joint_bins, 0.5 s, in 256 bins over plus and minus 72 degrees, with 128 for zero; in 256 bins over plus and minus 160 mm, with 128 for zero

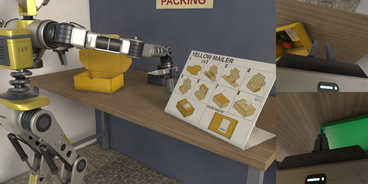R joints 72 46 -79 47 67 -85 110, 527 -495 22, -8 -27 -96, 96 -29 0, 3. L joints 91 49 -90 132 80 -85 68, 358 139 139, 20 -6 -98, 27 96 0, 26. Torso joints 386. Base. Camera -771 -1086 438, 81 51 -29, 53 -85 -1

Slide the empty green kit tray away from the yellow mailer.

124 141 134 115 130 140 90 0 128 128 128 128 128 128 128 61 128 128 128 128
